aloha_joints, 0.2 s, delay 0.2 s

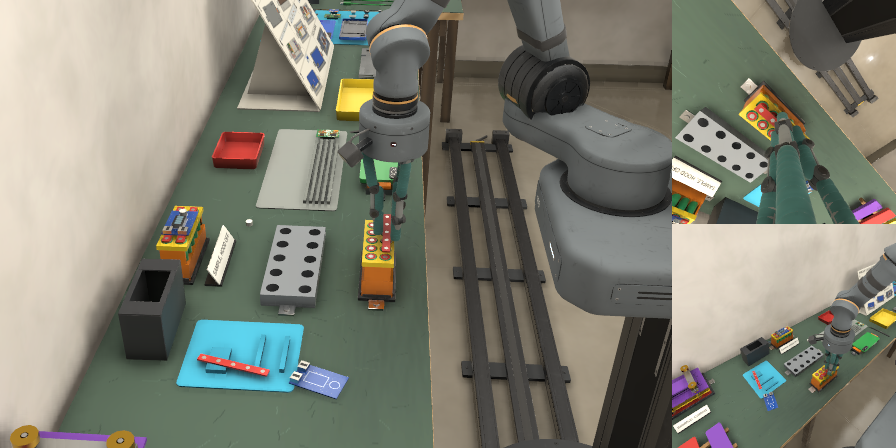R joints 51 -75 11 138 -10 36 105, 378 -27 97, 0 -1 -100, -100 0 0, 19. Torso joints 721. Base. Camera 388 1011 762, 6 -84 -54, -100 -7 0
[0.896, -1.311, 0.196, 2.403, -0.174, 0.637, 1.831, 0.15, 0.721, 0.000, 0.000, 0.000]

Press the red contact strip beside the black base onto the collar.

[0.927, -1.342, 0.221, 2.391, -0.162, 0.616, 1.828, 0.00, 0.721, 0.000, 0.000, 0.000]
